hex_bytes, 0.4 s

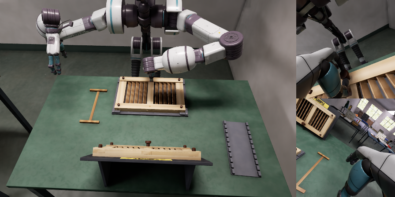R -501 776 921, 0 100 0, -4 0 -100, 119, tips 21 -14 152, 30 130 154, 6 130 155. L 14 994 1034, 0 100 4, 14 4 -99, 13, tips 24 -34 133, 27 -80 134, 9 -56 78. Base. Camera 1055, 0 76 65, 100 0 0

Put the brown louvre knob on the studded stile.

800800800800800800000800800800800800800800800800819802807800800800FFF800800800800800800800800800800800800
